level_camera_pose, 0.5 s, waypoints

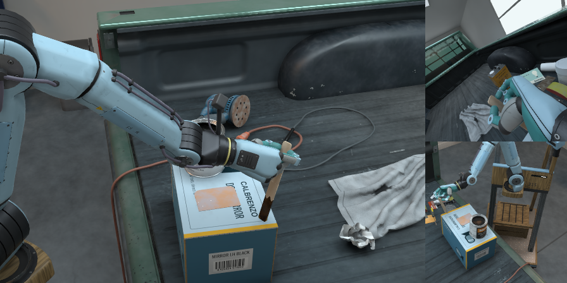R 165 601 822, 65 37 66, 71 0 -70, 9, tips 18 30 107, 18 63 108, 6 45 63, -10 43 56, -22 42 51. Camera 982, 0 57 82, 100 -1 0
R541650456565537566571500430009t500500500i500500500m500500500r500500500l500500500

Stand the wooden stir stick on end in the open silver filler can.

R531626465582519555556500417000t500505498i501493497m500499501r500499501l501499501
